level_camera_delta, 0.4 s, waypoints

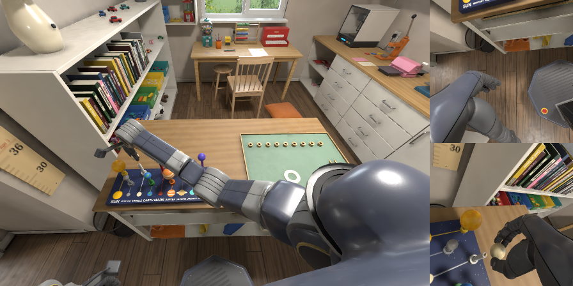R -348 554 424, 0 100 0, -70 0 71, 24, tips 15 26 124, 24 64 125, 7 64 126, -10 42 57, -22 41 53. L -260 592 -36, 32 85 -43, 50 -53 -68, 96, tips 15 12 123, 21 -106 124, 4 -106 125, -13 -107 122, -28 -104 102. Base. Head -26 48. Camera 728, 0 74 67, 100 0 0

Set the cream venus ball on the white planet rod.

R499515499500500500485t501509498i499496499m500495498r500500500l501500501 L500500500500500500500 B500500500 E500500
